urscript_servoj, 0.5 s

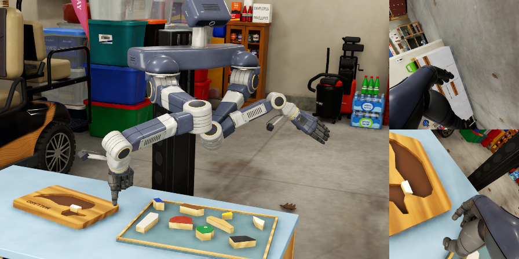R joints 17 82 97 68 -114 -104 128, 273 -524 81, 0 0 -100, -82 58 0, 24, tips 15 19 124, 15 74 125, 6 44 74, -10 41 65, -22 40 59. L joints -70 49 101 139 -48 -60 -92, 308 409 165, -18 84 -50, -96 -3 29, 96, tips 15 12 123, 21 -106 124, 4 -106 125, -13 -107 122, -28 -104 102. Torso joints 508. Base. Camera 1586 -1288 706, -75 61 -25, 63 78 3
servoj([0.2985, 1.4336, 1.7004, 1.1861, -1.9875, -1.8088, 2.2400]) # right
rq_move(190) # right
set_thumb([0.015, 0.019, 0.124]) # right
set_index([0.015, 0.074, 0.125]) # right
set_middle([0.006, 0.044, 0.074]) # right
set_ring([-0.010, 0.041, 0.065]) # right
set_little([-0.022, 0.040, 0.059]) # right
servoj([-1.2239, 0.8483, 1.7553, 2.4261, -0.8316, -1.0427, -1.6051]) # left
rq_move(0) # left
set_thumb([0.015, 0.012, 0.123]) # left
set_index([0.021, -0.106, 0.124]) # left
set_middle([0.004, -0.106, 0.125]) # left
set_ring([-0.013, -0.107, 0.122]) # left
set_little([-0.028, -0.104, 0.102]) # left
set_torso([0.508])
set_base([0.000, 0.000, 0.0000])

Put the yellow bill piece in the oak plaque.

servoj([-0.1677, 1.4190, 1.6971, 1.2777, -2.0248, -1.7201, 2.0747]) # right
rq_move(191) # right
set_thumb([0.016, 0.020, 0.124]) # right
set_ring([-0.010, 0.041, 0.066]) # right
set_little([-0.021, 0.040, 0.059]) # right
servoj([-1.2323, 0.8461, 1.7659, 2.4262, -0.8275, -1.0378, -1.6004]) # left
set_torso([0.509])
set_base([0.000, 0.000, 0.0001])
